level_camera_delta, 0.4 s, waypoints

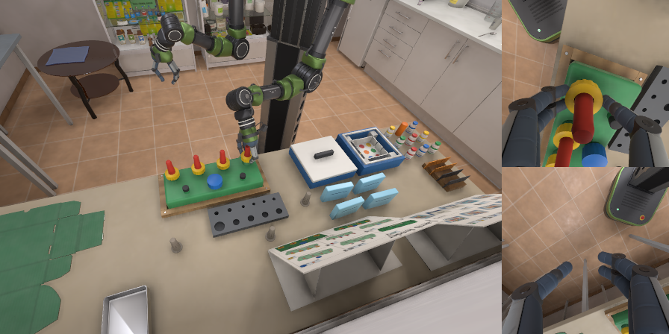R -361 602 1000, 0 100 0, 99 0 -15, 37, tips 0 -28 146, 12 27 147, -12 26 147. L 14 709 633, 0 100 0, 51 0 -86, 44, tips 0 30 145, 12 -31 147, -12 -31 146. Base. Camera 814, 3 78 63, 100 -4 0

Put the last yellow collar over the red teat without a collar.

R500500500500500500501t500499500i500500500m500500500 L500503500500500500485t500486497i500514496m500514497 B500500500
